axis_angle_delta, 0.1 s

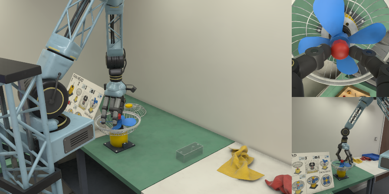R 541 80 181, 0 0 -100, -97 -23 0, 27, tips 0 -27 175, 30 94 177, 0 23 177, -30 95 176. Base. Camera -569 -858 807, 77 53 -35, 56 -83 -2

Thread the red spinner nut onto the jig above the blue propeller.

position: 0.0 -0.1 -0.5; gripper: 1.2; thumb: 0.0 1.3 -0.4; index: 0.0 0.1 0.0; middle: 0.0 -2.0 -0.8; ring: 0.0 0.0 0.0
base: 0.0 0.0 0.0
